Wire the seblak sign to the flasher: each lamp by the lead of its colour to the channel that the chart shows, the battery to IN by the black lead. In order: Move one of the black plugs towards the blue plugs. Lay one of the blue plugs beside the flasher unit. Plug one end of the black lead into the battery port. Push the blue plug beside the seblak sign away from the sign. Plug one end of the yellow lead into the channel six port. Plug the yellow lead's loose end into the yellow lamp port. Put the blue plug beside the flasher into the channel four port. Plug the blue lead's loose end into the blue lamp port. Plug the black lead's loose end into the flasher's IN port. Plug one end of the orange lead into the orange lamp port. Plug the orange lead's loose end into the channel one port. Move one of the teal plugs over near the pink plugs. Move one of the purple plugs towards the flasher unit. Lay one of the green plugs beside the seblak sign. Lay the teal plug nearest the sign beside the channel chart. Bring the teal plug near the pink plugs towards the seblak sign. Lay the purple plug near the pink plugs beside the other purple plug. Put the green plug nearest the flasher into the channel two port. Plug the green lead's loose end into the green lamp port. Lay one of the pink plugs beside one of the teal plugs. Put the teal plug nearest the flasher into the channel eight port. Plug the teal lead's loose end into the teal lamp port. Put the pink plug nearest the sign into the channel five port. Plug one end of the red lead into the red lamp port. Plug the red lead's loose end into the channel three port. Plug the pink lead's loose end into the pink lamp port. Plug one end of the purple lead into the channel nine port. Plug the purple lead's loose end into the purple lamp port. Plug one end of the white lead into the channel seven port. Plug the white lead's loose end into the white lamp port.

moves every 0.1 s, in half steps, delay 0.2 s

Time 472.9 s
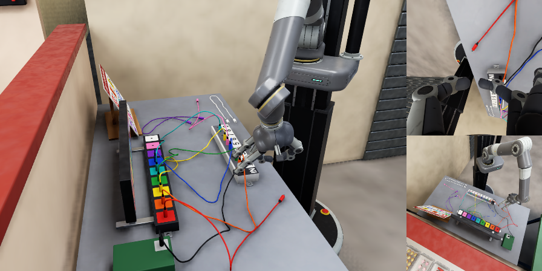C529 R557645471523588541403515520015t500480657i530624657m500518660r470625657e571510502

R546536515533538520500
R533560509524528514500
R518582507515518509500e503568462
R508584503507508506500e492564468
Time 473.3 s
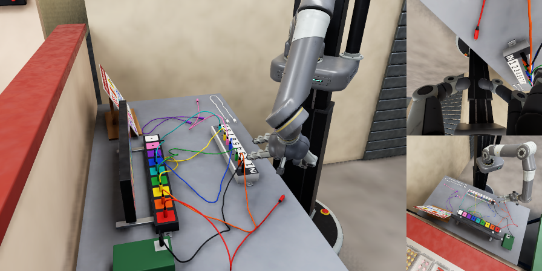C529 R568652474525580555414492550015t500480657i530624657m500518660r470625657e579521492

R503574501
R501554502
R500534500
R497516499
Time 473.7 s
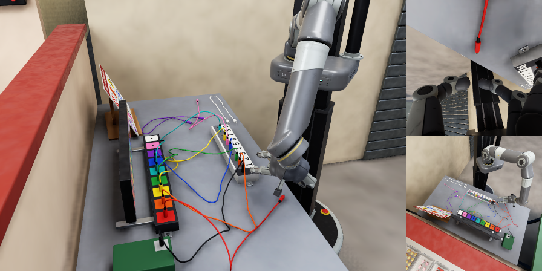C529 R569669475525578557416488553015t500480657i530624657m500518660r470625657e577534486

hold
hold
hold
R484518489
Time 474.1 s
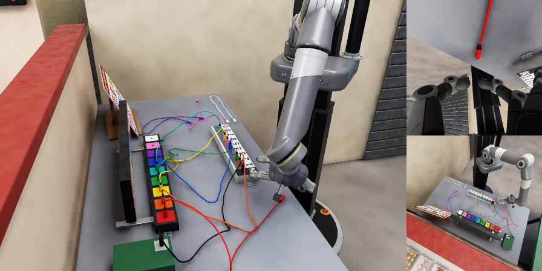C529 R568671475525578557416488553015t500480657i530624657m500518660r470625657e577535486

R471536480
R467544480500502500500
R472540482498502501500
R485532491
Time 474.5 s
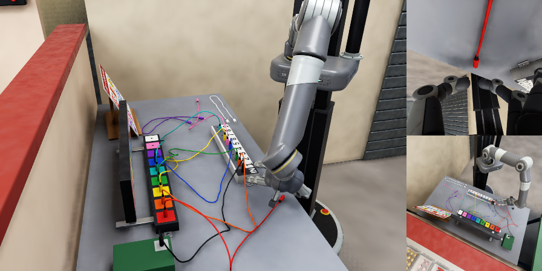C529 R563677471525578557416488553015t500480657i530624657m500518660r470625657e574543484

R497522497
R500516500
R500510500
hold
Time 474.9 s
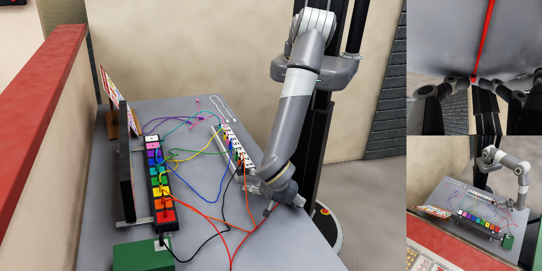C529 R561683470525579556416488554015t500480657i530624657m500518660r470625657e572549483

hold
Rt500503501m500496501
Rt500504501
Rm500495500
Rt500504500m500495499
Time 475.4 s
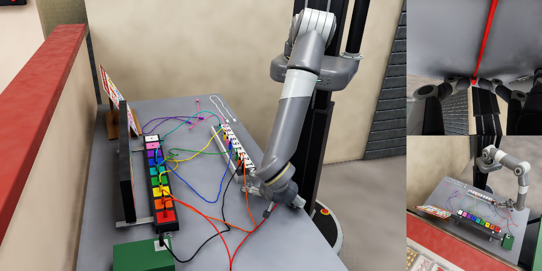C529 R562683470525579556417488554011t500482658i530624657m500516660r470625657e572549483

Rt500504500m500494500
hold
Rt500502498i500499501m500495497r500499501
Rt500509494i500494505m500483489r500495504
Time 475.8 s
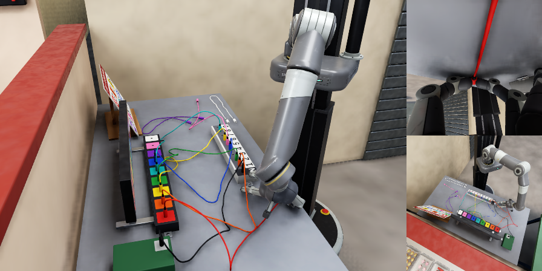C529 R561683470525579556417488554005t500484658i530624657m500513661r470625657e572549483

Rt500516489i500493506m500474480r500493506
Rt500516489i500492506m500473480r500493506
Rt500517488i500492506m500473479r500492506
Ri500492506m500471478r500492506
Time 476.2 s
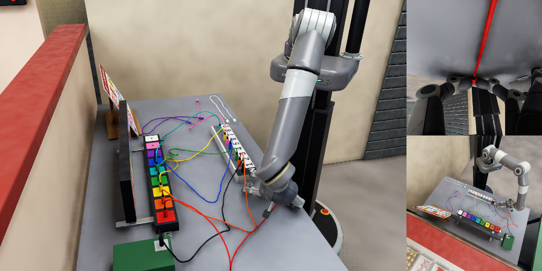C529 R561683470525579556417488554004t500484658i530620661m500512661r470619662e572549483

Ri500492506r500492506
Rr500492505
Ri500492506r500492505
Rr500493504
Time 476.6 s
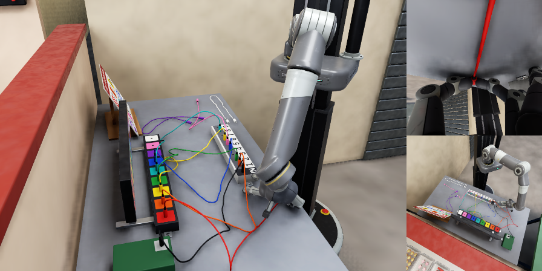C529 R561683470524579556417487554004t500484658i530617663m500512661r470610669e573549483

Ri500492505r500493504
hold
Ri500492505r500495503
R504502500
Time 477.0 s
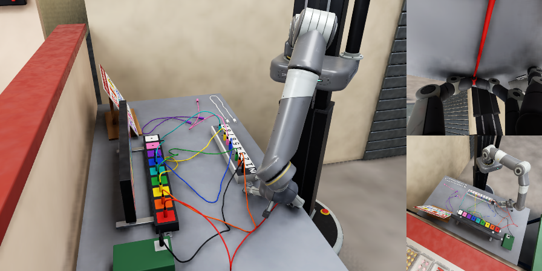C529 R561683470524579556417487554004t500484658i530615664m500512661r470602673e573549483

R510496502
R516488506
R527474512i500492505
R535460515i500492505
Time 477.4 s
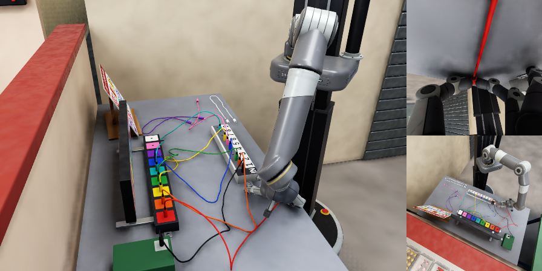C529 R563682471524579556417487554004t500484658i530611667m500512661r470599675e574547483

R529450511t500514490i500492505m500475482r500499500
R518440507t500511493i500492505m500480486r500498501
R506424504t500512492i500491504m500479485
R501410502t500514491i500492504m500476483r500498501
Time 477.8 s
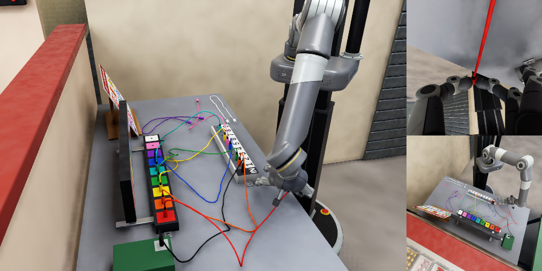C529 R569671473525579556417488554004t500484658i530602673m500512661r470598675e578536486

R500402500t500516489m500474480r500499500
R500404500t500517488m500471478r500500499
R494410507496496495500r500500499
R486422517488492492500t500519488m500469477r500498500
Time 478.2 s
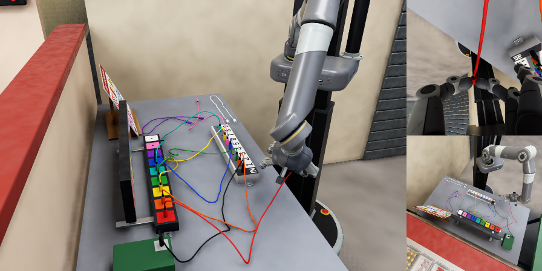C529 R569650473525580555417489554004t500484658i530594677m500512661r470596676e580520493

R472444535476486485500
R459468551462480480500
R452484559455478478500
R450492564452476480500
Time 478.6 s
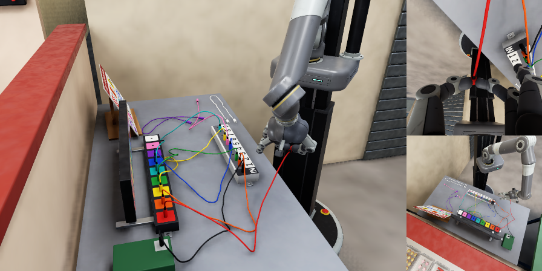C529 R564638480528586542411507545004t500485658i530594677m500512661r470594676e575503507

R451496561451474483500
R455498555452476486500
R459498551456478489500
R461498550459480492500
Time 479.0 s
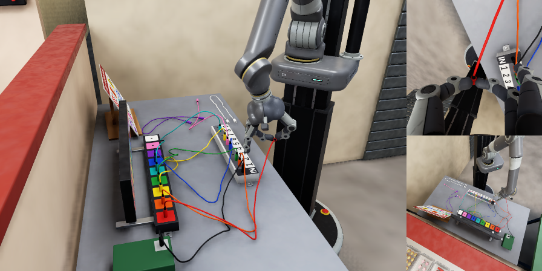C529 R553637493535593514407532519004t500485658i530594677m500512661r470594676e563491526

R462500548462480493500
R464500547462480493500
R464500547461480496500
R464500547460482498500
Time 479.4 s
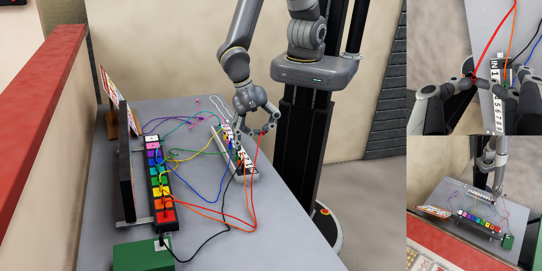C529 R545637503540591491408540493004t500485658i530594677m500512661r470594676e553488542

R466500546460482498500
R465502544461482500500
R464504547459482501500
R462502548457482502500e445528588
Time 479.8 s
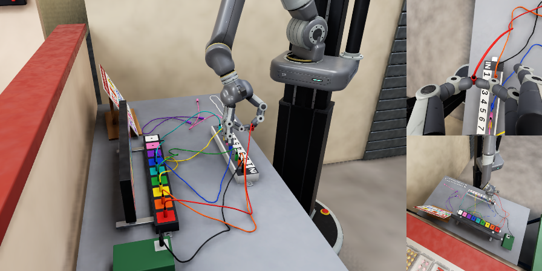C529 R537637513543585470411534468004t500485658i530594677m500512661r470594676e542489558

R461506550456484504500e444536595
R460520553455484507500e435554599
R456536555451482509500
R465556544459486507500
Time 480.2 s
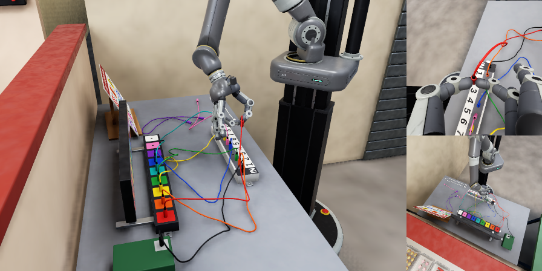C529 R529639523546573449416516448004t500485658i530594677m500512661r470594676e529497578

R478576529473492503500
R490586513487496501500
R497582503496500502500
R500562500
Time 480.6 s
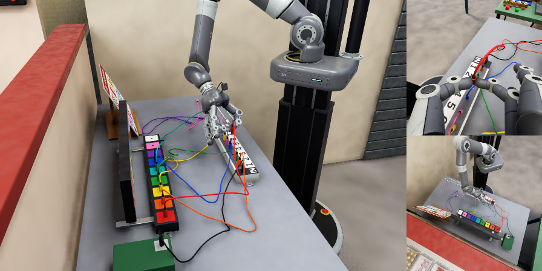C529 R523654530548561437421500439004t500485658i530594677m500512661r470594676e514518594

R500538500
R500518500t500521486m500469476r500501500
R499508503
hold
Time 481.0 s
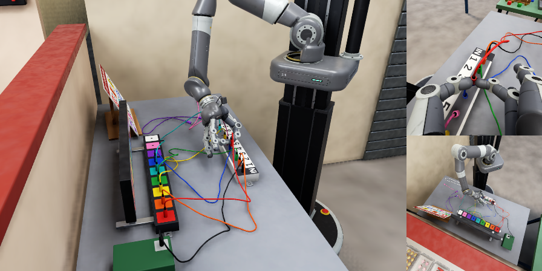C529 R523664530548561437420500439004t500485658i530594677m500512661r470594676e509527595

hold
hold
R500502500
R503508497502492499500
R506514493504482498500
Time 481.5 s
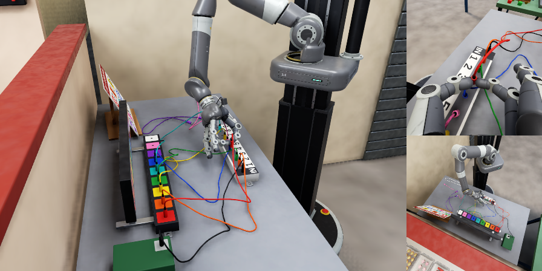C529 R523664530548562437420500440004t500485659i530594677m500512661r470595676e509527595

R505518491503480497500
R506520493501484497500
R505518498
R502516499
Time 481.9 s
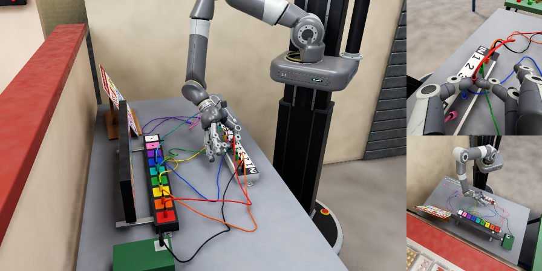C529 R524667529555562444428502431004t500485659i530594677m500512661r470595676e506531588

R500514500500498500500
R499510498t500518488i500499500m500472480r500498501
R500506500t500514491i500497501m500476485r500496502
R501504502t500515491i500498500m500475484r500497501
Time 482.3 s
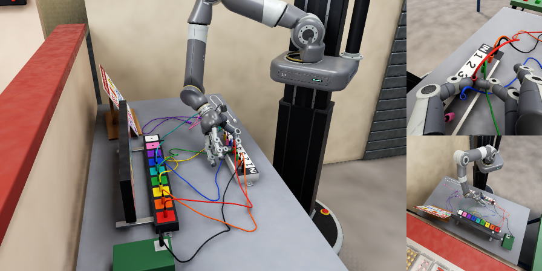C529 R525670528557561446430502429004t500485659i530594677m500512661r470595676e505534587

Rt500517489i500501500m500473481r500499500
Rt500519487m500470478r500502499
Rt500520486i500502499m500468476
R501510502
